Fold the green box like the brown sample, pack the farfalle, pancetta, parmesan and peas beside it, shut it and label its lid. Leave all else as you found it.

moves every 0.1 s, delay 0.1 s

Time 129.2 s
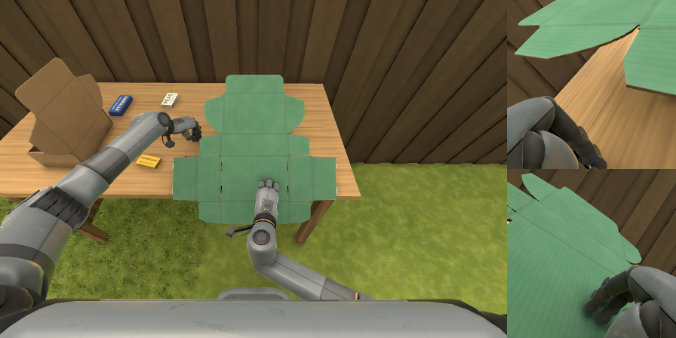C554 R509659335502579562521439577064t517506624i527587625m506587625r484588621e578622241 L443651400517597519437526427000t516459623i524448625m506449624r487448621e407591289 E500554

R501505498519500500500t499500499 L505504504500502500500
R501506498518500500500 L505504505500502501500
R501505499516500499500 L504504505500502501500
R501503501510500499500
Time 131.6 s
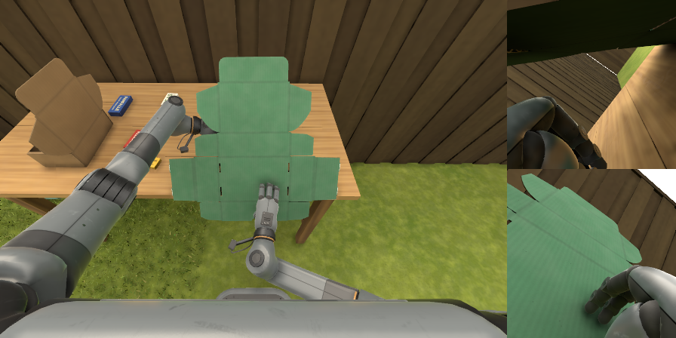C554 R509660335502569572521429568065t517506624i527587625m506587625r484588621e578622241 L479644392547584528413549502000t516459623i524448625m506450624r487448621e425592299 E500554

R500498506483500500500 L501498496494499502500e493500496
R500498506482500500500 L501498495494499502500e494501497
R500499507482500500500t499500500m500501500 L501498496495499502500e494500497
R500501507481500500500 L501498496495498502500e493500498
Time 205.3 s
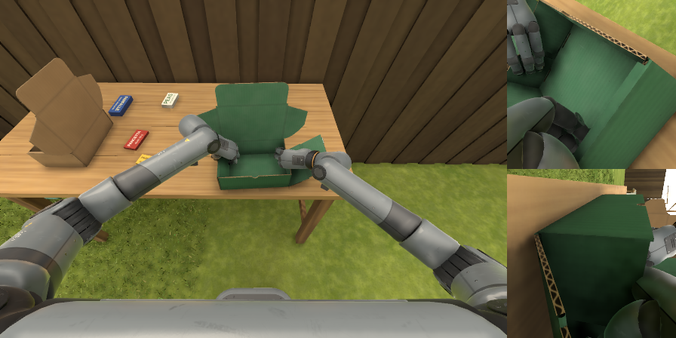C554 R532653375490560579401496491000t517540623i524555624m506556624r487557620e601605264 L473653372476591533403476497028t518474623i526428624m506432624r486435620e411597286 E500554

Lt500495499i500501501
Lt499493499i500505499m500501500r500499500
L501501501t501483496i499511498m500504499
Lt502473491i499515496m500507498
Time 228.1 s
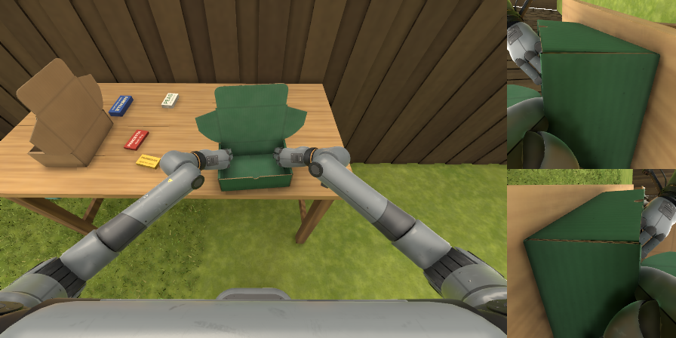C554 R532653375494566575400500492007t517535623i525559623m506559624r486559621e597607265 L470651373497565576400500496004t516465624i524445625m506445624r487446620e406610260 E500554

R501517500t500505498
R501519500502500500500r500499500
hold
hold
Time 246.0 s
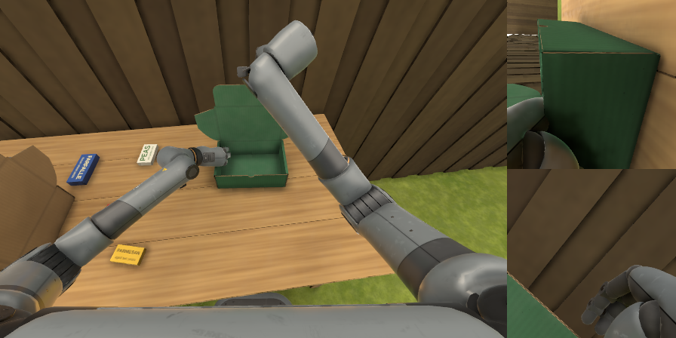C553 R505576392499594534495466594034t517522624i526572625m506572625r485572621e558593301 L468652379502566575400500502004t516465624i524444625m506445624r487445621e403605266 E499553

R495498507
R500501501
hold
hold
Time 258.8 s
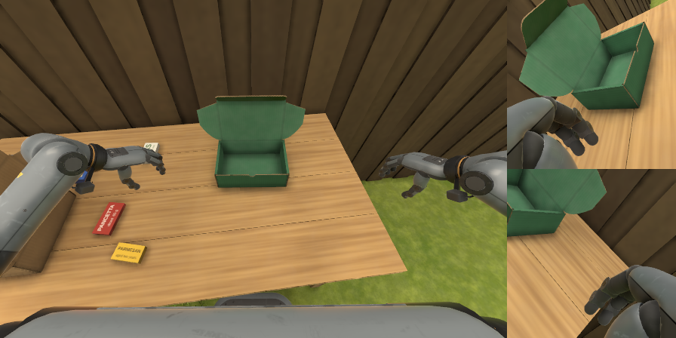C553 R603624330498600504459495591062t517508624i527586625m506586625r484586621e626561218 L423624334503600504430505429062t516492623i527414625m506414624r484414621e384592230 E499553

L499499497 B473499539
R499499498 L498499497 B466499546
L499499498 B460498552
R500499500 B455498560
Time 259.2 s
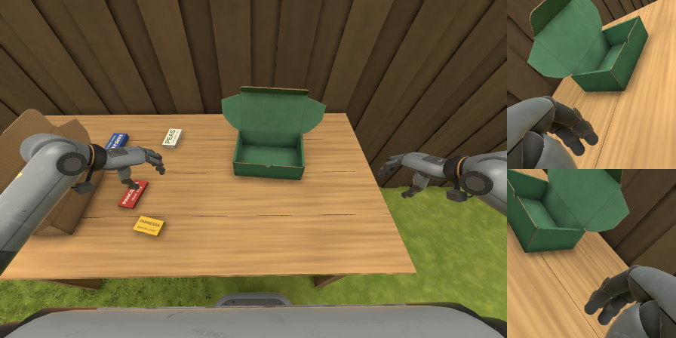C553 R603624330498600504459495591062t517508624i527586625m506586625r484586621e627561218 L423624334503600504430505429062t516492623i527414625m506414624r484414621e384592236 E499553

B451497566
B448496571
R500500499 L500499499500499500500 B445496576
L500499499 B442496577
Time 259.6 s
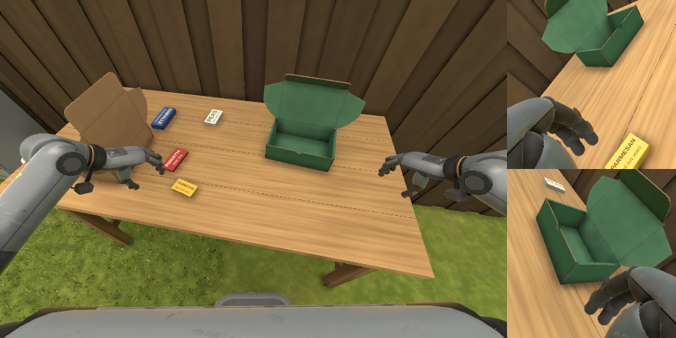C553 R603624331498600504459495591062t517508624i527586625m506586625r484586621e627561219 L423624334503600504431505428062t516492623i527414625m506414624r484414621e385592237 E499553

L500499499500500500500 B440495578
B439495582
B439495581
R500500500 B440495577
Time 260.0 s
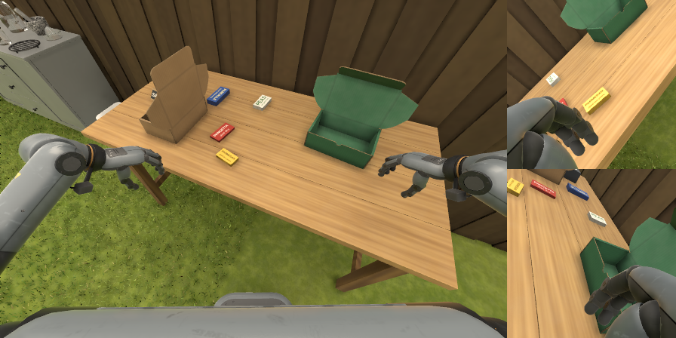C553 R603623331498600505459495591062t517508624i527586625m506586625r484586621e627561219 L423624334504600504431505428062t516492623i527414625m506414624r484414621e385592238 E499553

B442496576
L502500500 B445496572
B449496568
B453496563
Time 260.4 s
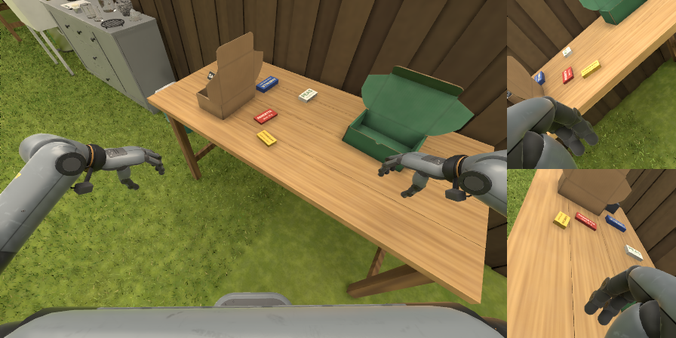C553 R603623331498600505459495591062t517508624i527586625m506586625r484586621e627561220 L423624334504600504431505428062t516492623i527414625m506414624r484414621e384592231 E499553

B457497556
B463498547
R502501500 B469498539
L502500502 B475498532
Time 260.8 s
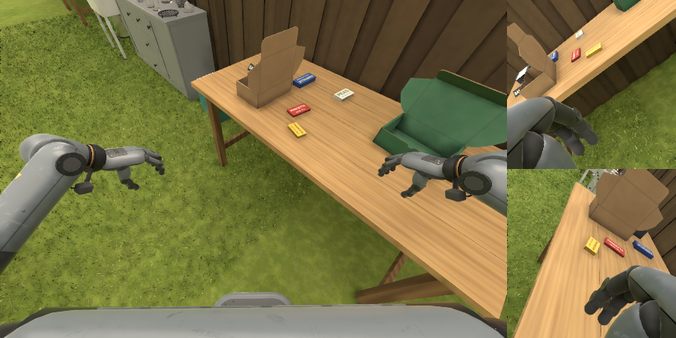C553 R603624331498600505459495591062t517508624i527586625m506586625r484586621e627561220 L423623335503600504431505428062t516492623i527414625m506414624r484414621e384592234 E499553

R501501501 B482499524
B489499514
R501501501 L501501502
B503499502
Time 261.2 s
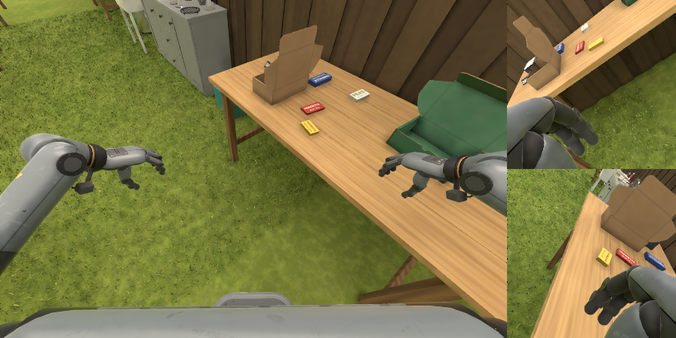C553 R603623331498600505459495591062t517508624i527586625m506586625r484586621e627561220 L423624335504600504431505428062t516492623i527414625m506414624r484414621e384592232 E499553

B511499501
B518499504
B525499506
B533500508
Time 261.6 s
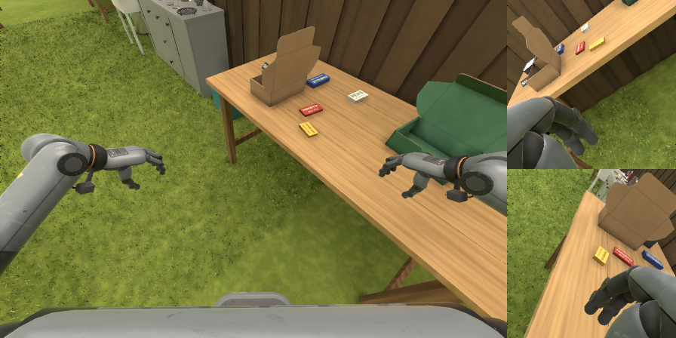C553 R603624331498600505459495591062t517508624i527586625m506586625r484586621e627561218 L423624335503600504431505428062t516492623i527414625m506414624r484414621e384592230 E499553

B540500508
B545500507
B550500505
B556500505
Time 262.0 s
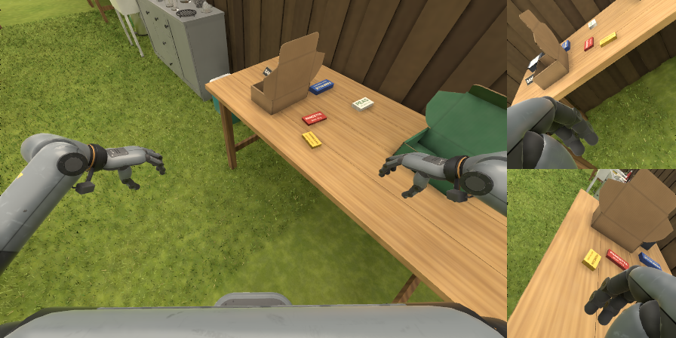C553 R603624330498600505459495591062t517508624i527586625m506586625r484586621e627561220 L423624335503600504431505428062t516492623i527414625m506414624r484414621e384592231 E499553

B561501505
B564501505
B567501504
B570501503
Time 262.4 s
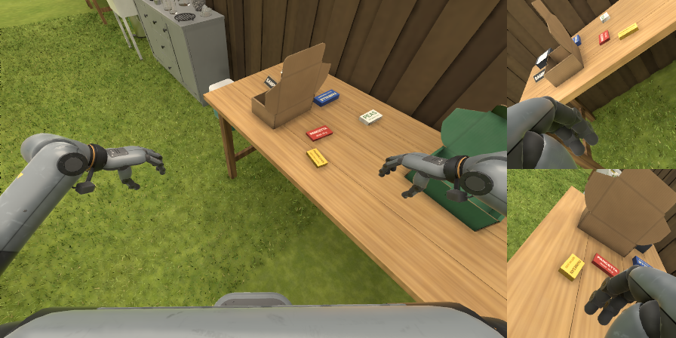C553 R603624330498600505459495591062t517508624i527586625m506586625r484586621e627561216 L423624335503600504431505428062t516492623i527414625m506414624r484414621e384592228 E499553

B572501502
B572501501
B572501501
B571501500
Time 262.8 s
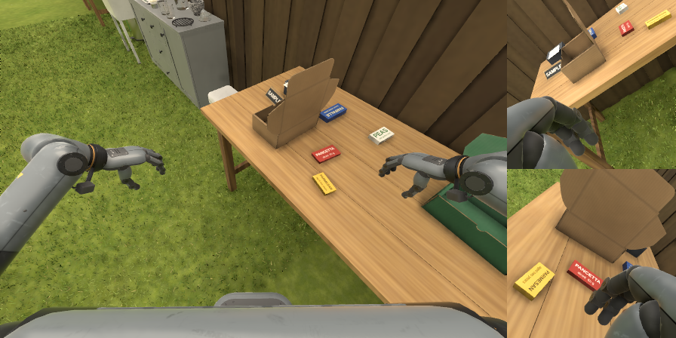C553 R603624330498600505459495591062t517508624i527586625m506586625r484586621e627561219 L423624334503600504431505428062t516492623i527414625m506414624r484414621e384592231 E499553

B570501499
B568501498
B565501498
B560501498
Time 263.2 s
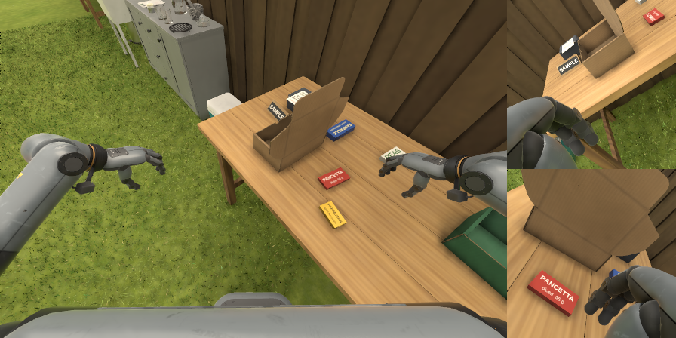C553 R603624330498600504459495591062t517508624i527586625m506586625r484586621e627561219 L423624334503600504431505428062t516492623i527414625m506414624r484414621e384592231 E499553

B555501498
B551501497
B545500497
B539500497
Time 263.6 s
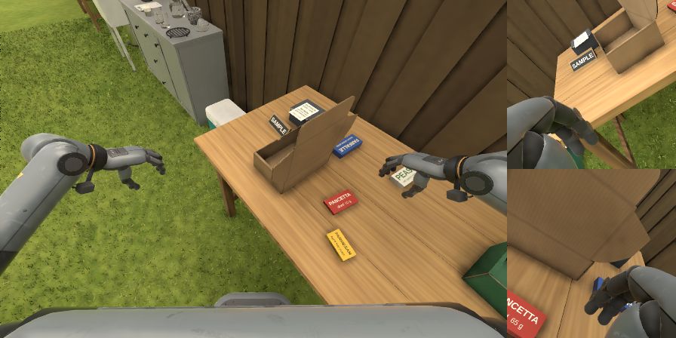C553 R603624330498600504459495591062t517508624i527586625m506586625r484586621e627561217 L423624334503600504431505428062t516492623i527414625m506414624r484414621e384592228 E499553

L500499499 B532500498
B525501500
B518501500
B511501500
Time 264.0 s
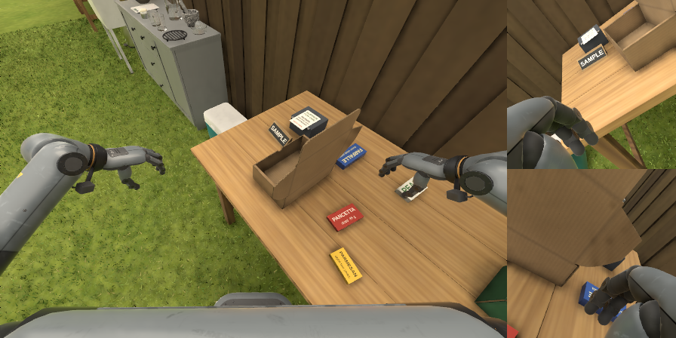C553 R603624330498600504459495591062t517508624i527586625m506586625r484586621e627561218 L423624334503600504431505428062t516492623i527414625m506414624r484414621e384592230 E499553

hold
hold
hold
hold
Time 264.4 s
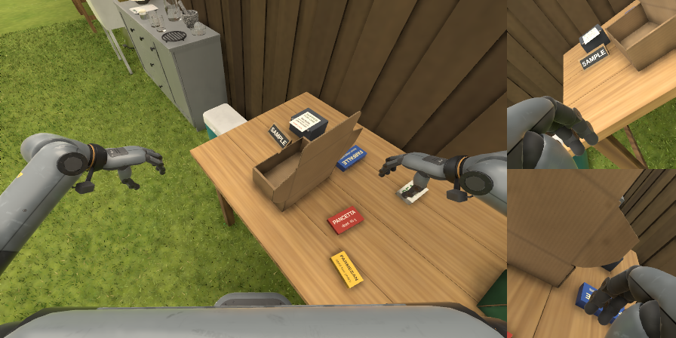C553 R603624331498600505459495591062t517508624i527586625m506586625r484586621e626561220 L423623335503600504431505428062t516492623i527414625m506414624r484414621e384592232 E499553

hold
hold
hold
hold
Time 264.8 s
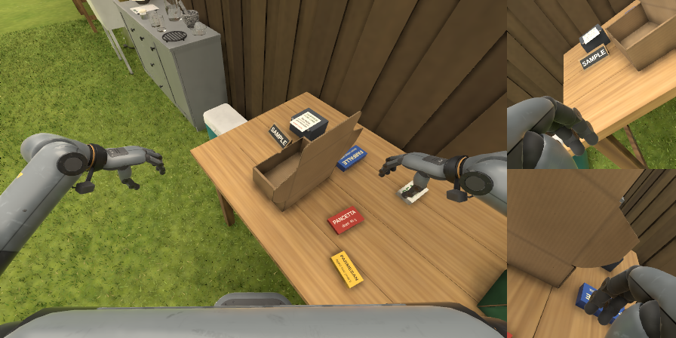C553 R603624330498600505459495591062t517508624i527586625m506586625r484586621e627561219 L423624335503600504431505428062t516492623i527414625m506414624r484414621e384592231 E499553

hold
hold
R507500519499497499500t500496500i500504500m500505500r500504500 B500500500
R515499537497494499500t500497500i500503500m500504500r500503500
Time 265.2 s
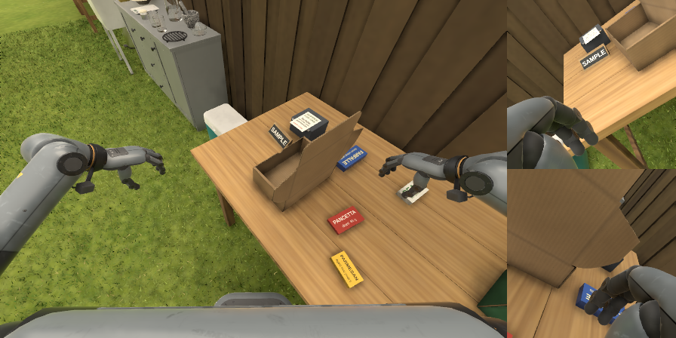C553 R604624333498600504458496591063t517507624i527586625m506587625r484587621e628560224 L423623335503600504431505428062t516492623i527414625m506414624r484414621e384592232 E499553

R518499544497493498500t500492500i501508500m500508500r499508500e506484553
R518501541498494498500t500491500i501508500m500508500r499508500e502498544
R518503539499495499500e497522540 Le500500500
R516505541500494500500
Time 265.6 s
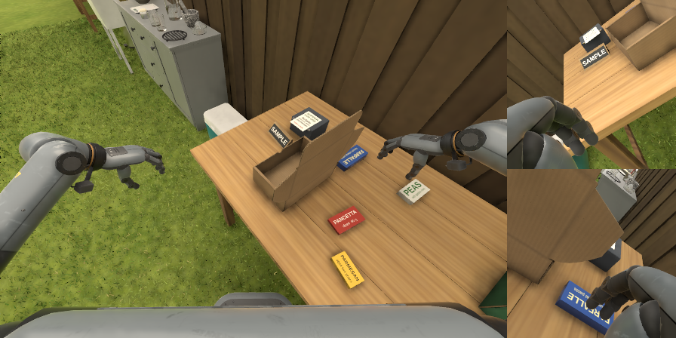C553 R613623350500600500450500587082t517497624i528596625m506596625r483596621e629560243 L423623334503600504431505428062t516492623i527414625m506414624r484414621e384592231 E499553

R509509543501493500500
R501513544501494500500
R492512543501496499500
R484512539
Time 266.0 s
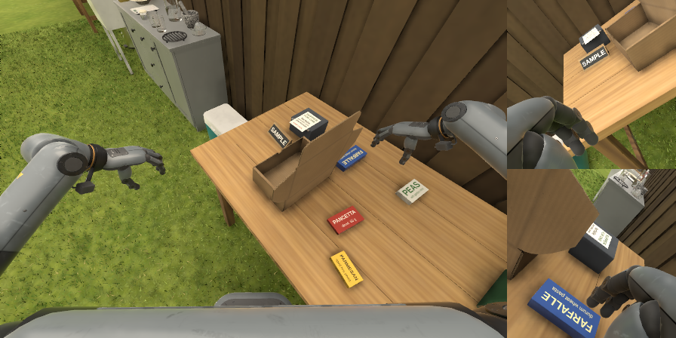C553 R613630371500600499442500582084t517496624i528596625m506597625r483596621e622574263 L423624334503600504431505428062t516492623i527414625m506414624r484414621e384592231 E499553

R477511536
R473512536
R476518531
R482527523
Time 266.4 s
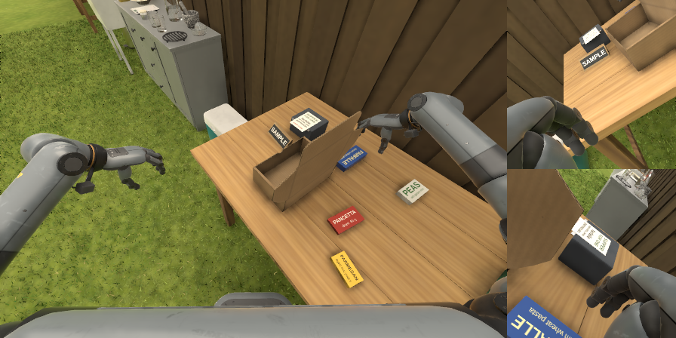C553 R604636384500600500442500582084t517496624i528596625m506597625r483597621e612580278 L423624335503600504431505428062t516492623i527414625m506414624r484414621e384592231 E499553

R490523513
R496511504
R500501500
R501499499500500500500
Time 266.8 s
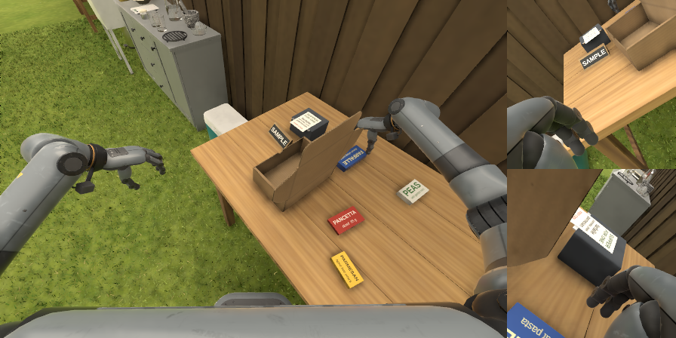C553 R601642387500600500443500582084t517496624i528596625m506597625r483597621e608583281 L423624335503600504431505428062t516492623i527414625m506414624r484414621e384592231 E499553

hold
hold
R501509497
R504522491500501500500
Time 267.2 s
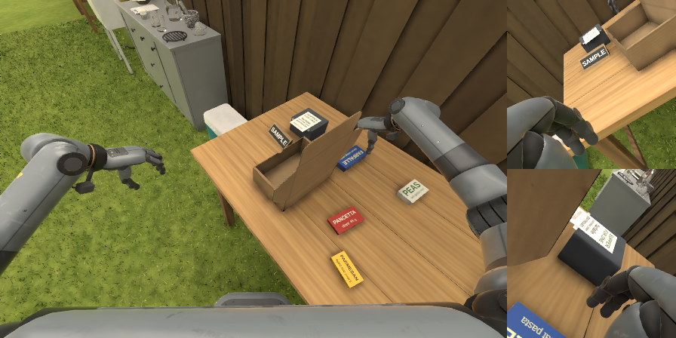C553 R602645386500600500443500582084t517496624i528596625m506597625r483597621e608583281 L423624335503600504431505428062t516492623i527414625m506414624r484414621e384592231 E499553

R505528491
R503526495
R500523498
R500522499
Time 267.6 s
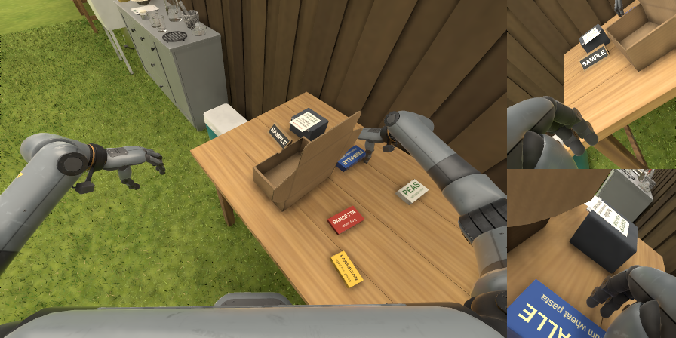C553 R603654384500600500443500582084t517496624i528596625m506597625r483597621e606587280 L423624335503600504431505428062t516492623i527414625m506414624r484414621e384592231 E499553

R500516500
hold
R500503499m500501500
hold
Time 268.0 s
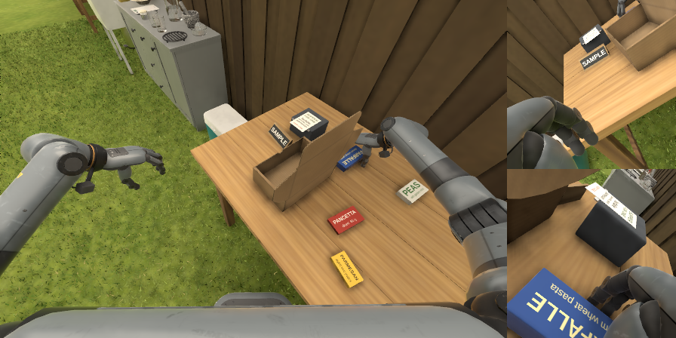C553 R603658385500600501443499582084t517496624i528596625m506597624r483597621e605588282 L423624335503600504431505428062t516492623i527414625m506414624r484414621e384592232 E499553

Rm500499500r500499500
R500501500r500498500
R500500500t500505501i500498501m500498501r501494500
Rt500509501i500496500m500497500
R500500499t500510501i500495500m500497500
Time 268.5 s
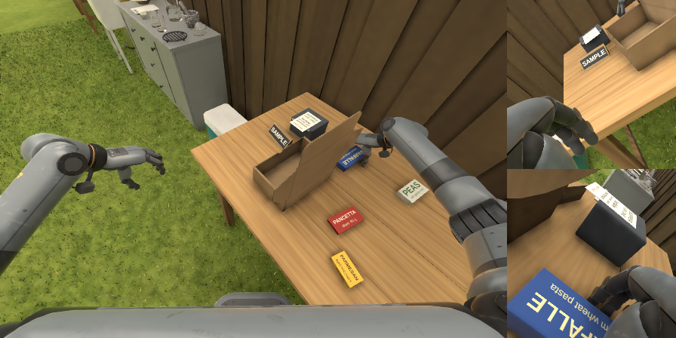C553 R603658385500600500443500582081t517498624i528595625m506596625r483593621e605588281 L423624335503600504431505428062t516492623i527414625m506414624r484414621e384592231 E499553

Ri500496500m500497500
Rt500506500i500496500m500496500r500498500
Rm500496500r500497500
Rt500504500i500497500m500496500
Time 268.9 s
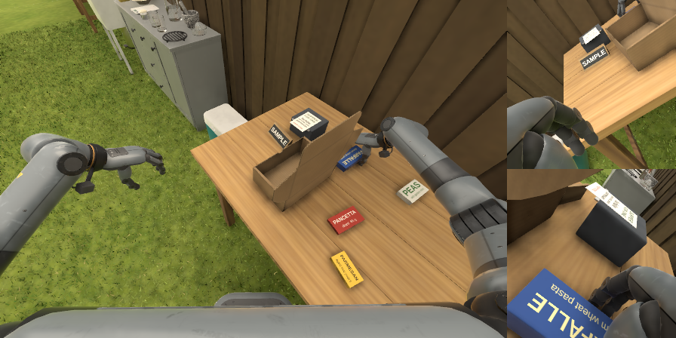C553 R603658384500600500443500582067t517507625i527589625m506592624r484590621e605588281 L423624335503600504431505428062t516492623i527414625m506414624r484414621e384592231 E499553

Rt500504499i500497500m500496500r500497500
Rt500504499i500496500m500496500r500497500
Rt500504499i500496500m500496500r500496500
Rt500506499i500494499m500494500r501494500
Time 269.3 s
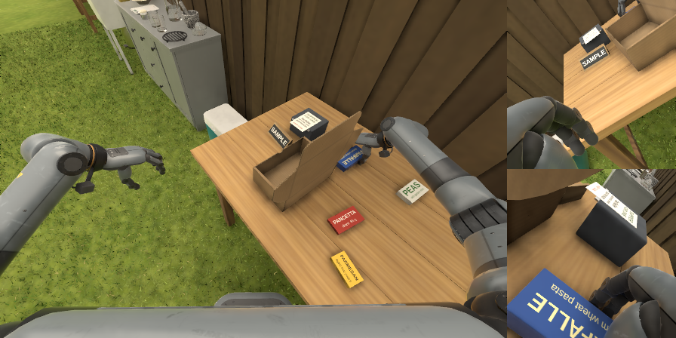C553 R603658384500600500443500582059t517512624i527587625m506588624r484586621e605588281 L423624335503600504431505428062t516492623i527414625m506414624r484414621e384592231 E499553

Rt500506499i499493499m500494500r501494500
Rt500507499i499493499m500494500r500499500
Rt500509499i500494500m500495500r500499500
Rt501510499i500494500m500495500
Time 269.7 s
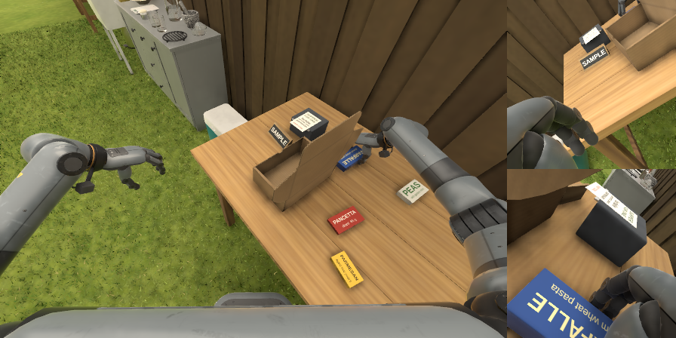C553 R603658384500600500443500582054t517513623i527583624m506583624r484583621e605588281 L423624335503600504431505428062t516492623i527414625m506414624r484414621e384592231 E499553

Rt501510499
R501500500
hold
hold
R500498500
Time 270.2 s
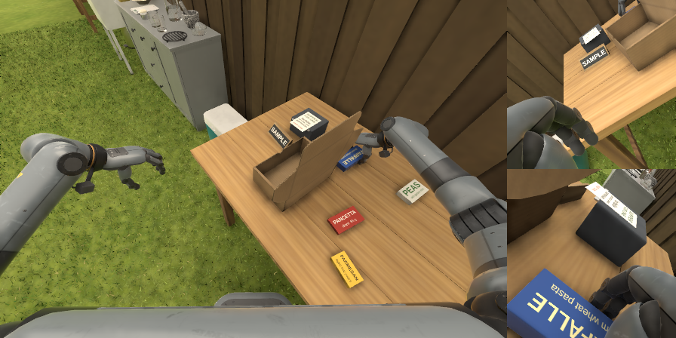C553 R603658384500600500443500582053t517513623i527583625m506583625r484583621e605588281 L423624335503600504431505428062t516492623i527414625m506414624r484414621e384592231 E499553

R500487500
R501474499e513489494
R505468493
R510468485
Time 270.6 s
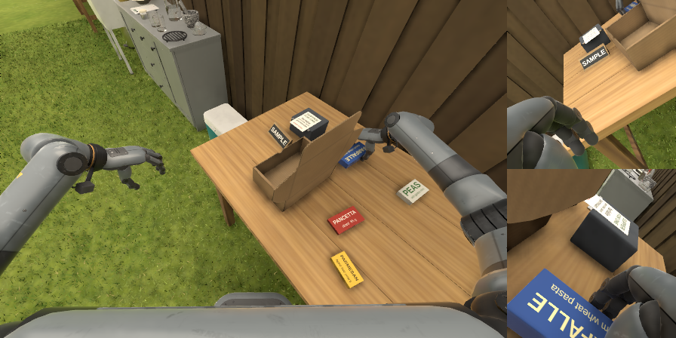C553 R605647382501600500443500582053t517513623i527582625m506583625r484583621e610584278 L423623335503600504431505428062t516492623i527414625m506414624r484414621e384592231 E499553

R518469477
R523469471
R523471466
R519473465
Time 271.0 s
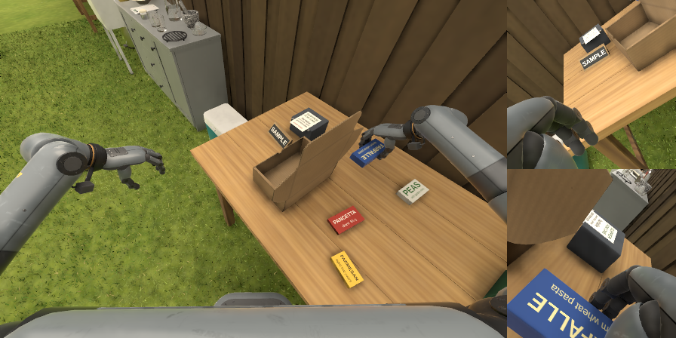C553 R612636371501600500443500582053t517513623i527582625m506582625r484583621e620577265 L423623335503600504431505428062t516492623i527414625m506414624r484414621e384592231 E499553

R512477463
R505481462
R497485460e514469461
R491488458
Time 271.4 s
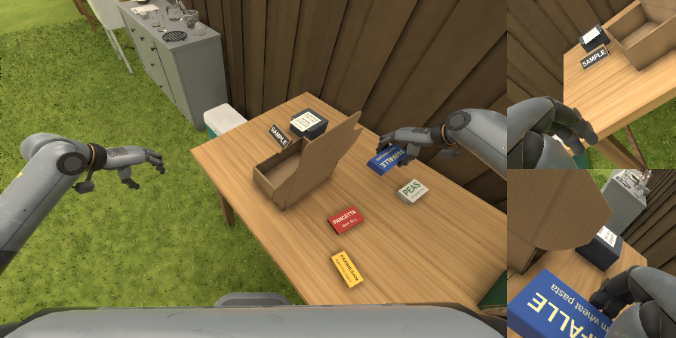C553 R614627353501600500443500582053t517513623i527582625m506582625r484583621e627566249 L423623335503600504431505428062t516492623i527414625m506414624r484414621e384592231 E499553

R485491457
R479494457e503477461
R477495456e499497457 Le500499500
R479495457e496506455
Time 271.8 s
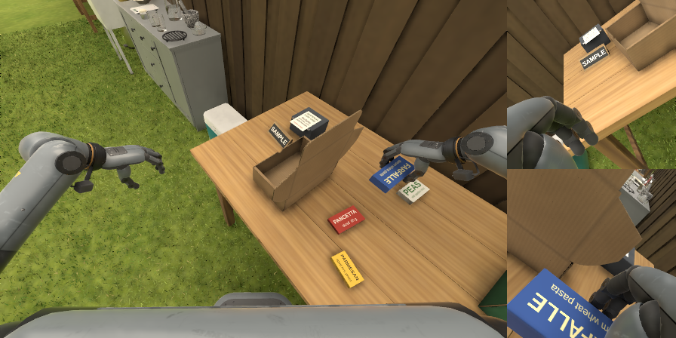C553 R606624336501600500443500582053t517513623i527582625m506582625r484583621e629556231 L423623335503600504431505428062t516492623i527414625m506414624r484414621e384592231 E499553

R488495472
R496499489
hold
R501501502
